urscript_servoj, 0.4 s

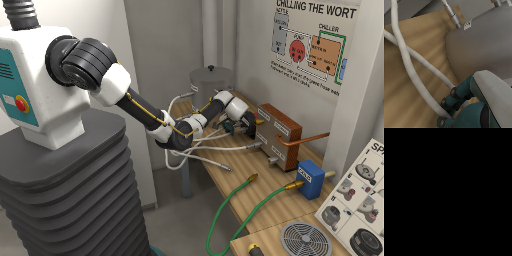R joints 28 17 68 46 -64 -76, 590 -312 57, 31 -15 -94, 53 84 5, 1, tips 16 38 124, 23 54 126, 7 55 127, -10 43 56, -22 42 51. Torso joints 405. Base. Camera -411 -723 726, 73 45 -51, 50 -87 -5
servoj([0.4821, 0.3043, 1.1924, 0.7984, -1.1089, -1.3301])
rq_move(252)
set_thumb([0.016, 0.038, 0.124])
set_index([0.023, 0.054, 0.126])
set_middle([0.007, 0.055, 0.127])
set_ring([-0.010, 0.043, 0.056])
set_little([-0.022, 0.042, 0.051])
set_torso([0.405])
set_base([0.000, 0.000, 0.0000])

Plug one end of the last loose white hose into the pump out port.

servoj([0.4680, 0.3094, 1.2403, 0.7940, -1.1342, -1.3001])
rq_move(166)
set_thumb([0.015, 0.021, 0.124])
set_index([0.024, 0.072, 0.125])
set_middle([0.006, 0.073, 0.124])
set_ring([-0.010, 0.040, 0.065])
set_little([-0.021, 0.039, 0.059])
